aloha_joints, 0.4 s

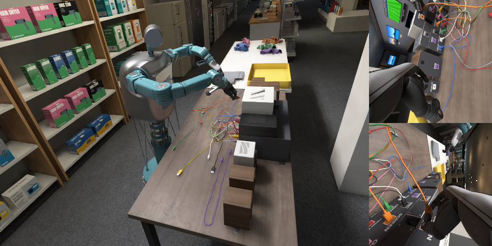R joints 98 37 -87 83 97 -44 -63, 640 -114 255, 62 0 -79, -5 100 -4, 5, tips 19 32 107, 18 61 109, 7 44 63. L joints 71 81 -62 135 58 -65 16, 449 320 218, 22 31 -93, -82 58 0, 32, tips 16 -14 109, 15 -79 109, 6 -43 74. Torso joints 302. Base. Camera 802 -1279 830, -34 78 -52, 94 33 -12
[1.247, 1.419, -1.074, 2.350, 1.012, -1.128, 0.272, 0.33, 0.016, -0.014, 0.109, 0.015, -0.079, 0.109, 0.006, -0.043, 0.074, 1.709, 0.646, -1.514, 1.454, 1.688, -0.777, -1.100, 0.06, 0.019, 0.032, 0.107, 0.018, 0.061, 0.109, 0.007, 0.044, 0.063, 0.302, 0.000, 0.000, 0.000]

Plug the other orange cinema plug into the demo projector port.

[1.415, 1.151, -1.075, 2.370, 0.964, -1.318, 0.142, 0.34, 0.016, -0.014, 0.109, 0.015, -0.080, 0.110, 0.006, -0.044, 0.074, 1.674, 0.598, -1.506, 1.344, 1.714, -0.789, -1.196, 0.00, 0.022, 0.059, 0.087, 0.025, 0.033, 0.087, 0.007, 0.044, 0.063, 0.303, 0.000, 0.000, 0.000]
